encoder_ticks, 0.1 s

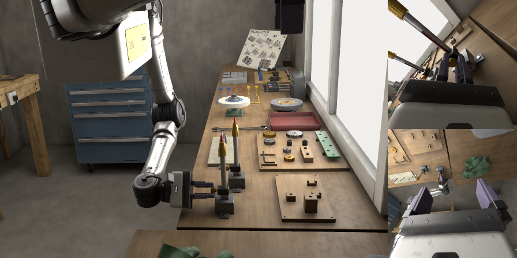R joints 101 41 -84 119 104 -98 80, 424 -146 488, 0 0 -100, 0 -100 0, 94. L joints 8 14 -97 88 -83 -93 -130, 242 -13 59, 100 -3 0, -1 -55 -83, 16. Torso joints 670. Camera 327 -931 555, -12 94 -33, 99 10 -7
3198,2515,1098,3405,3232,936,2955,94,2142,2208,947,3054,1109,993,569,16,670

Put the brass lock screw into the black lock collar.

3198,2515,1098,3404,3233,936,2954,94,2146,2208,944,3057,1116,991,339,9,670
